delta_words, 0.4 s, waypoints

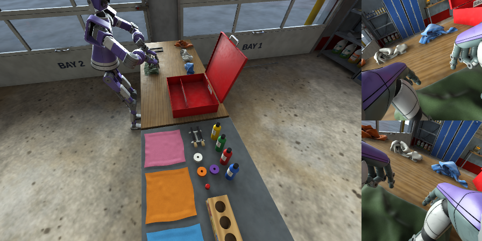R -288 842 1430, -4 98 21, 98 0 17, 54, tips 15 1 125, 15 95 126, 6 44 73, -10 40 65. L -305 842 1539, 4 98 -21, -98 0 -18, 57, tips 15 2 125, 15 -96 126, 6 -44 74, -10 -40 66. Base. Camera 1734, -1 76 64, 100 2 0

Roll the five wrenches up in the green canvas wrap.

R right 1 down 17 tipaway 0 open 5t500495499i500502499m500500501r500500501 L down 17 tipaway 0 open 2t500501500i500499500m500500500r500500500 B500500500
